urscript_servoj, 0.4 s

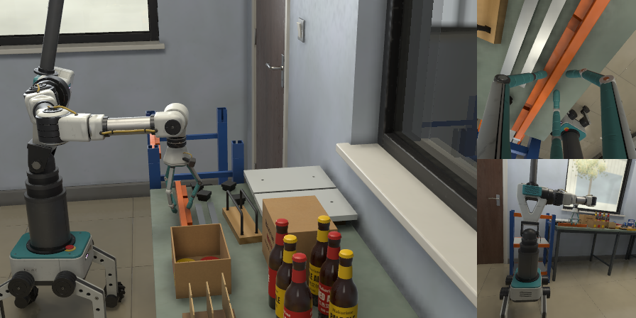R joints 115 73 -99 74 -88 92 -8, 592 -530 797, 0 0 -100, -99 -14 0, 44, tips 0 -29 199, 24 14 200, -24 14 199. Torso joints 172. Base. Camera 780 -2382 1620, 0 94 -34, 100 0 -1
servoj([2.0054, 1.2742, -1.7263, 1.2852, -1.5337, 1.6084, -0.1370])
rq_move(191)
set_thumb([0.000, -0.029, 0.199])
set_index([0.024, 0.014, 0.200])
set_middle([-0.024, 0.014, 0.199])
set_torso([0.172])
set_base([0.000, 0.000, 0.0000])

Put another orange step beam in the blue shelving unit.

servoj([2.0015, 1.2729, -1.7267, 1.2823, -1.5325, 1.6055, -0.1300])
rq_move(200)
set_thumb([0.000, -0.025, 0.199])
set_index([0.021, 0.012, 0.200])
set_middle([-0.021, 0.013, 0.199])
set_base([0.000, 0.000, -0.0001])
